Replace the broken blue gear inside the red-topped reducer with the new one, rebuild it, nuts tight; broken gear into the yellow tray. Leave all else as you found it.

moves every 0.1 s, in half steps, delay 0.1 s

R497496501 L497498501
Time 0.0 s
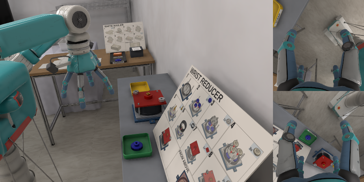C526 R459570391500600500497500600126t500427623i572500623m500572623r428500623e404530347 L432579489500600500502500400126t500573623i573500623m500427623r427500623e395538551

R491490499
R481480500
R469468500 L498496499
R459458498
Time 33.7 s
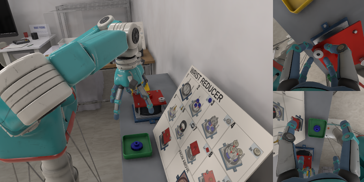C526 R491583392500600500416500554126t500427623i572500623m500572623r428500623e457537329 L492606469500600500599500512042t500528623i528500623m500472623r472500623e462546534

L498498499500614500500e507518504
L497498501500616500500
L498496499498616499500
L497498501500614500500
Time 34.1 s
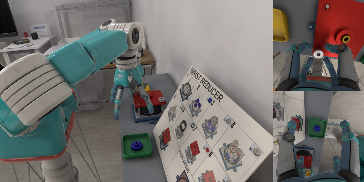C526 R491583392500600500416500554126t500427623i572500623m500572623r428500623e457537329 L492606469500600501574501433044t500528623i528500623m500471623r471500623e463550535

L497498501500614500500
L498498499500614500500
L498498499500606500500
L498496499500566500500
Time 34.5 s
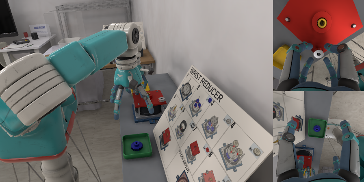C526 R491583392500600500416500554126t500427623i572500623m500572623r428500623e457537329 L492606469500600501508501400044t500528623i528500623m500471623r471500623e465554536

L497496501500524500500
hold
hold
L498498499t500497500i496500500m500504500r504500500
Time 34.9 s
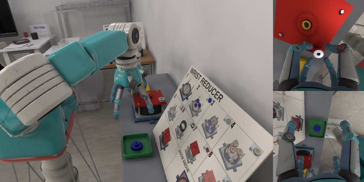C526 R491583392500600500416500554126t500427623i572500623m500572623r428500623e457537329 L492606469500600501479501402044t500528623i528500623m500471623r471500623e465555536

Lt500489500i488500500m500512500r511500500
Lt500489500i488500500m500512500r511500500
L497498501500492500500t500489500i489500500m500512500r512500500
L497498501500452500500t500492497i487500495m500513495r512500495e496486500
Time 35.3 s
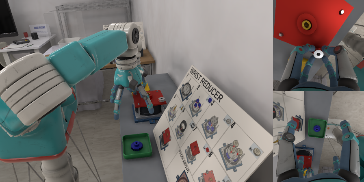C526 R491583392500600500416500554126t500427623i572500623m500572623r428500623e457537329 L492606469500600500481500402024t500519623i519500624m500481624r481500623e465555536

L497496501500410500500t500483490i473500483m500526484r525500485
L497496501500390500500t500473480i462500467m500537468r536500469
L497494501500386500500t500478485i467500475m500532476r531500477
L497494501500386500500i469500477m500530478r530500479
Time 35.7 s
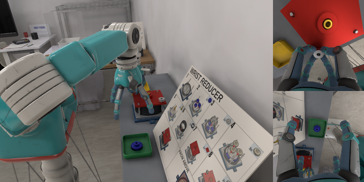C526 R491583392500600500416500554126t500427623i572500623m500572623r428500623e457537329 L492607469500600500553500415020t500517622i517500623m500483622r483500622e464551535

L497492501500386500500t500479486e491474495
L497492501501386498500t500476483i465500472m500534473r533500474e490470494
L499492502501386498500t500473481i462500468m500537469r536500470e490472494
L499492502500386500500t500471478i460500463m500539464r539500465e490474494
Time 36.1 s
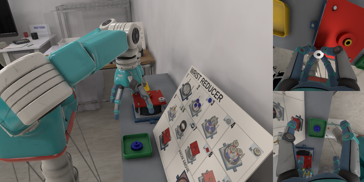C526 R491583392500600500416500554126t500427623i572500623m500572623r428500623e457537329 L492607469500600500596500473020t500517622i517500623m500483622r483500622e463547535

L499490502500384500500
L499490502500384500500
L499490502501386498500
L498494499500386500500
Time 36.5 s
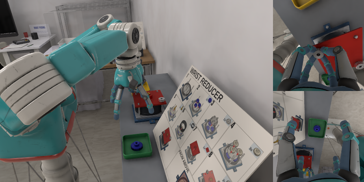C526 R491583392500600500416500554126t500427623i572500623m500572623r428500623e457537329 L492606469500600500583500556020t500517621i517500622m500483622r483500622e460542533

L498496499500386500500
L498496499500386500500e484470483
L497496501500394500500
L498496499500434500500
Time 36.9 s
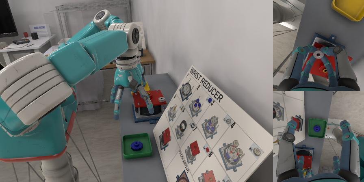C526 R491583392500600500416500554126t500427623i572500623m500572623r428500623e457537329 L492605469500600500504500600020t500517621i517500622m500483622r483500622e457535530

L498496499500476500500
Lt500474481i462500467m500537467r537500469
Lt500479487i468500476m500532476r531500478
Rt500504500i496500500m500496500r504500500 L499494502i469500477m500530477r530500479
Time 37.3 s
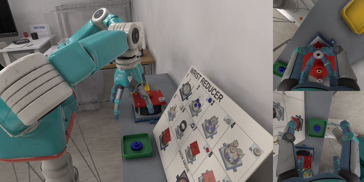C526 R491583392500600500416500554126t500427623i572500623m500572623r428500623e457537329 L492605469500600500493500600020t500517622i517500622m500483622r483500622e456534529

Rt500512500i488500500m500488500r512500500 L501474503500502500500t500480487
L506456506500510500500
Rt500510499i490500499m500490499r510500499 L526462523500538500500
Rt500507499i490500499m500490499r510500499 L550482545500568500500
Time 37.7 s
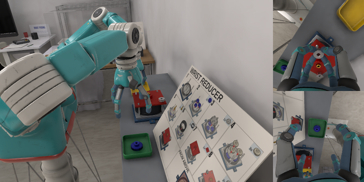C526 R491583392500600500416500554109t500439623i561500624m500561624r439500624e457537329 L494600470500600500500500600020t500517622i517500623m500483622r483500622e455533530

Rt500506500i496500500m500496500r504500500 L568504558500588500500t500478486i467501475m501532476r531501477
Rt500505500i495500500m500495500r505500500 L573520561500598500500t500475483i464501470m501535472r535501472
Rt500498501i493500500m500493500r507500500 L571536560501598498500t500472480i461500465m500538467r537501467
Rt500511501i473500498m500473498r527500498 L568548558501594498500t500471479i460500463m500539464r539501465
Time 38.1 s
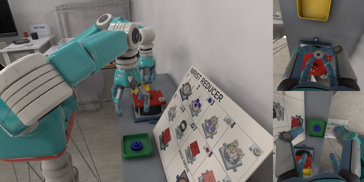C526 R491583392500600500416500554095t500446623i554500623m500554623r446500623e457537329 L508602482499600500562501579020t500517622i517500622m500483622r483500622e459542536

Rt500502500i499500500m500499500r501500500 L561560554500586500500
L550570545500572500500
L532574529501548498500
L515570514501524498500
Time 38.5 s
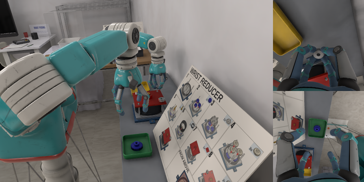C526 R491583392500600500416500554088t500448623i550500623m500550623r450500623e457537329 L521618493499600500595501530020t500517621i517500622m500484622r483500622e465557538

Ri503500500m500503500r497500500 L502552504t500473481i462501466m501537468r536501469
L499534502t500479487i468501476m501531477r531501478
L498514499t500480488i469501478m501530479r529501480
Li469501477m501530478r529501479
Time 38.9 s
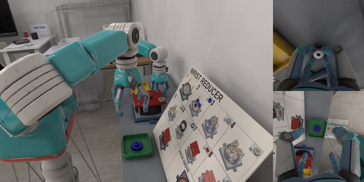C526 R491583392500600500416500554091t500447623i552500623m500552623r448500623e457537329 L522627494500600500596500526020t500517622i517500622m500483622r483500622e466562539

Lt500478486i467501474m501532476r531501477
Lt500475483i464501470m501535472r535501473
R499498502500502500500t500505500i496500500m500496500r504500500 Lt500479488i469501478m501530479r529501480
R507500516500510500500t500513500i488500500m500488500r512500500 Lt500493497i488500495m500512495r511500495
R517504534500520500500 Lt500501500i501500500m500499500r499500500
R529508556500534500500i488500500m500488500r512500500e534484551 Lt500502500i502500500m500498500r498500500
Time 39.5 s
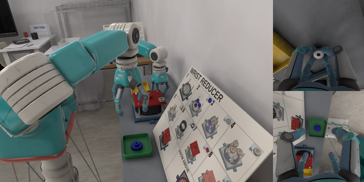C526 R492583394500600500418500557083t500452623i549500623m500549623r451500623e458537331 L522627494500600501596500526021t500517622i517500623m500483622r483500622e466562539

R539510573500546500500t500508500i488500500m500488500r512500500e541480570 Lt500503500i503500500m500497500r497500500
R545512584500552500500t500511500i488500500m500488500r512500500 Lt500504500i503500500m500497500r496500500
R546514589500554500500t500505499i494500499m500494499r506500499 L497496501t500509500i510500500m500491500r491500500
R548514590500556500500t500517495i477500492m500477492r523500492 L497474501t500507501i508500500r492500501
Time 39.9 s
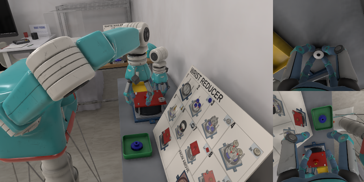C526 R500586408500600500439500579056t500465623i534500624m500534624r466500624e466533345 L522627494500600500596500526028t500521622i520500623m500480623r480500622e466562539

R548514590501556498500t500503499i496500499m500496499r504500499 L496452507
R546516589501556498500t500515495i480500492m500480492r520500492 L489440533
R547518588501556498500t500496502i507500503m500507503r493500503 L478438562500502500500t500501500
R542522584501552498500 L472442584r499500500e456460564
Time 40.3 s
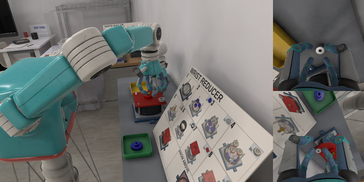C526 R512590431499600500482500598026t500478620i518500619m500518619r482500619e476535372 L521618499500600500596500526042t500528623i528500623m500472623r472500623e462556545

R537524574500546500500 L468448591m500499501e452468567
R529520556500534500500i506500502m500506502r494500502 L468450591e450478566
R519514538501524498500t500499501 L470456587e453484558
R507506519 L477464568
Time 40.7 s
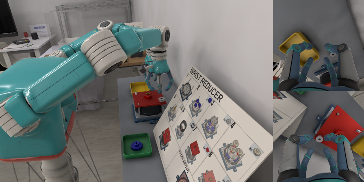C526 R520595445499600500513500599043t500471623i528500623m500528623r472500623e478540387 L514607518500600500597500526044t500529623i528500623m500471623r471500623e451550559

R502500504 L483474546
L491484523
R498498499500500500500 L496494507
hold
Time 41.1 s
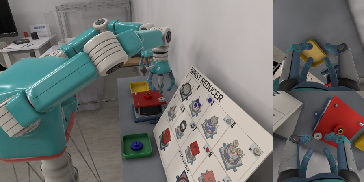C526 R520596447500600500516500599044t500471623i528500623m500528623r472500623e478540388 L511603527500600500597500526044t500529623i528500623m500471624r471500623e448549562

hold
R498510499
R497524498
R498536496
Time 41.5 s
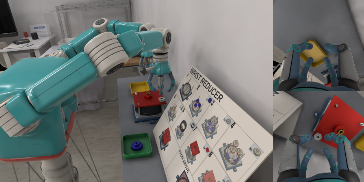C526 R520598446500600500516500599044t500471623i528500623m500528623r472500623e479540388 L511603527500600500597500526044t500529623i528500623m500471624r471500623e448549562

R498540496
R498536499
R498526499
R497514501
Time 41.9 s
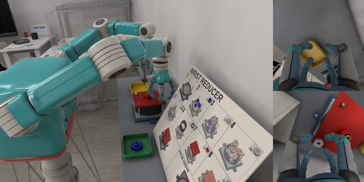C526 R520607446500600500516500599044t500471623i528500623m500528623r472500623e481544387 L511603527500600500597500526044t500529623i528500623m500471624r471500623e448549562

hold
R498498499
hold
Rt500505500i496500500m500496500r504500500
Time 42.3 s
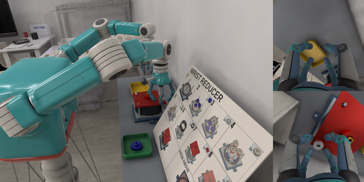C526 R520608446500600500516500599044t500471623i528500623m500528623r472500623e481544387 L511603527500600500597500526044t500529623i528500623m500471624r471500623e448549562

Rt500513500i488500500m500488500r512500500
Ri488500500m500488500r512500500
Rt500507500
R498496499500498500500t500509496i486500494m500486494r514500494
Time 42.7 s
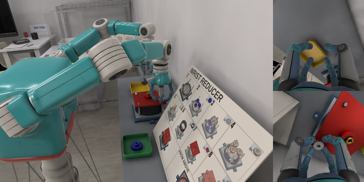C526 R520608446500600500516500599025t500482624i519500624m500520624r481500624e481544387 L511603527500600500597500526044t500529623i528500623m500471624r471500623e448549562

Rt500521487i472500481m500471480r529500481
R498498499498490499500t500524484i468500477m500467476r533500476
R497496501499452497500i470500478r531500477
R497494501501408498500t500522486
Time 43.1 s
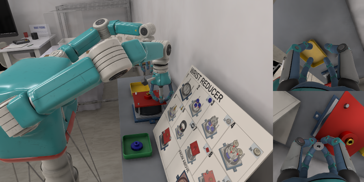C526 R520608446500600500500500600020t500484622i516500622m500518623r482500623e481545386 L511603527500600500597500526044t500529623i528500623m500471624r471500623e448549562

R499494502500386500500t500523485i469500477m500466475r533500475
R499494502500382500500
R497494501500382500500t500522486i471500480m500468477r531500478
R496494502500380500500t500524483i467500475m500465472r535500473
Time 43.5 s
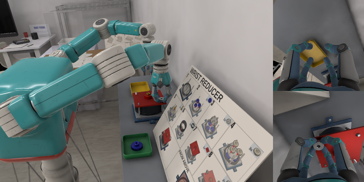C526 R520608446500600500424500565020t500484622i516500622m500518623r483500622e483549384 L511603527500600500597500526044t500529623i528500623m500471624r471500623e448549562

R496494502500380500500t500527480i464500470m500462467r538500468
R494494501501380498500t500529477i462500466m500459463r540500464e505510496
R494494501501380498500r540500463
R494494501500380500500
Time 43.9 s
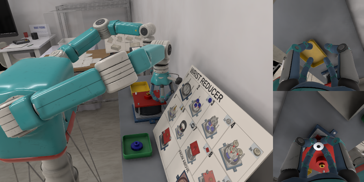C526 R521608446500600500400500493020t500485622i516500622m500518622r483500622e484552384 L511603527500600500597500526044t500529623i528500623m500471624r471500623e448549562

R494494501498380499500
R493494500498380499500
R493494500500380500500
R494494499500380500500
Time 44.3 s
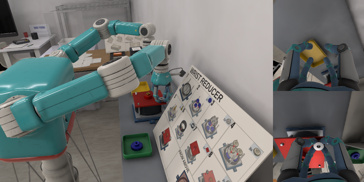C526 R521608446500600500443500418020t500485622i516500622m500518622r483500622e485555383 L511603527500600500597500526044t500529623i528500623m500471624r471500623e448549562

R494494499500380500500
R494494499500380500500
R494494499500380500500
R494494499501380498500
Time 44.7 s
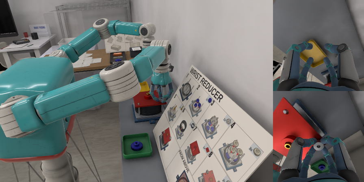C526 R521608446500600500528500404020t500485622i516500622m500518622r483500622e486558383 L511603527500600500597500526044t500529623i528500623m500471624r471500623e448549562

R495494497500380500500e501504498
R497494498500382500500
R497494498500382500500
R497494498500380500500t500527480i464500470m499461466r538500467
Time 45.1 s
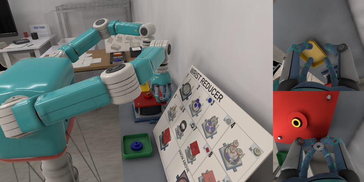C526 R520608446500600500592500462020t500485622i516500622m500518622r483500622e487560383 L511603527500600500597500526044t500529623i528500623m500471624r471500623e448549562

R498494499500380500500t500522485i470501478m499466474r533501475
R497494501501380498500t500525483i466501474m499463470r536501471
R497494501501380498500t500524484i467501475m499464471r535501472
R497494501500388500500t500522485i470501478m499466474r533501475
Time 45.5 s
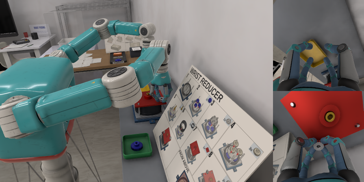C526 R520608446500600500588500548020t500484622i516500622m500518622r483500622e487562382 L511603527500600500597500526044t500529623i528500623m500471624r471500623e448549562

R497494501500430500500t500525483i466501474m499463470r536501471
R498494503500474500500t500528480i463501469m499460465r539501466
Rt500529478i462501466m499459462r540501463
Rt500526481i465501471m499462467r538501468
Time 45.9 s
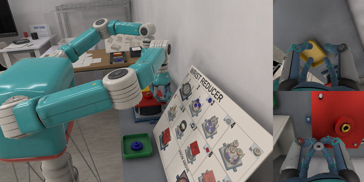C526 R520608446500600500560500580020t500484622i516500622m500518622r483500622e488563383 L511603527500600501597500526044t500529623i528500623m500471624r471500623e448549562

Rt500522486i470501479m499467476r532501477
Rt500508496i488500495m500487494r513500494
Rt500499500i501500500m500501500r499500500
R497494501500502500500t500498500i502500500m500502500r498500500
R497496501500510500500t500497500i503500500m500503500r498500500
R497496501500550500500t500497500i503500500m500503500r497500500
R497496501500594500500t500491500i509500500m500508500r492500500
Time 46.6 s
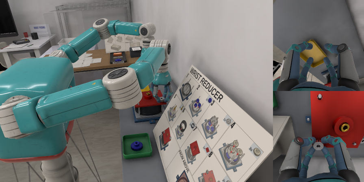C526 R520608446500600500566500576027t500481622i519500622m500521623r479500623e487563383 L511603527500600500597500526044t500529623i528500623m500471624r471500623e448549562

R498498499500614500500r492500500
R498498499500618500500i507500500r494500500e497486498
R498498499500620500500
R498496499500620500500t500499501i502500501
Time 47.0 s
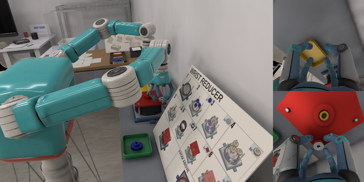C526 R520608446500600500600500501042t500473622i527500622m500528623r472500623e487560383 L511603527500600500597500526044t500529623i528500623m500471624r471500623e448549562

R498498499500620500500
R500496500500620500500
R497496501500618500500
R497496501500618500500 L497496501
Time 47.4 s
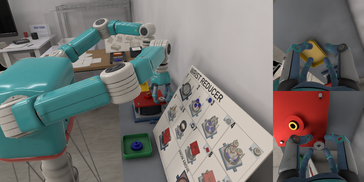C526 R520608446500600500572500430043t500472623i528500623m500528623r471500623e487559383 L511603527500600500597500526044t500529623i528500623m500471624r471500623e448549562

R498498499500620500500
R498498499500620500500
R498496499500620500500e494482501
R498496499500620500500
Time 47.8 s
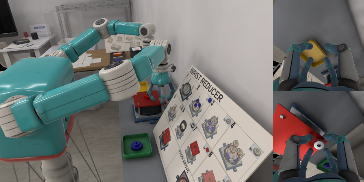C526 R520608446500600500491500400043t500472623i528500623m500528623r471500623e486557383 L511603527500600500597500526044t500529623i528500623m500471624r471500623e448549562

R498496499500620500500
R498498499500618500500
R500496500500618500500
R498496499500620500500
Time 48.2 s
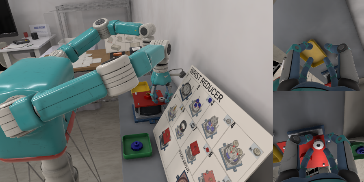C526 R520608446500600500411500454043t500472623i528500623m500528623r471500623e485553384 L511603527500600500597500526044t500529623i528500623m500471624r471500623e448549562

R498496499500620500500
R498496499500620500500
R500498500500620500500
R498498499500618500500e491480506
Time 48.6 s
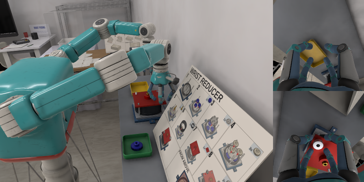C526 R520608446500600500405500530043t500472623i528500623m500528623r471500623e484551384 L511603527500600500597500526044t500529623i528500623m500471624r471500623e448549562

R497496501500618500500
R497496501500620500500
R498496499500620500500
R498496499500610500500
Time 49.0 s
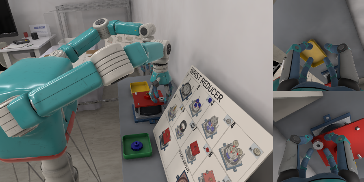C526 R520608446500600500464500593043t500472623i528500623m500528623r471500623e482546385 L511603527500600500597500526044t500529623i528500623m500471624r471500623e448549562

R497498501500570500500
hold
hold
R500496500
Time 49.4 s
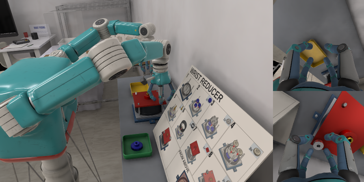C526 R520608446500600500516500599043t500472623i528500623m500528623r471500623e481544387 L511603527500600500597500526044t500529623i528500623m500471624r471500623e448549562

hold
hold
R497498498t500505500i495500500m500496500r504500500
Rt500513500i487500500m500488500r512500500
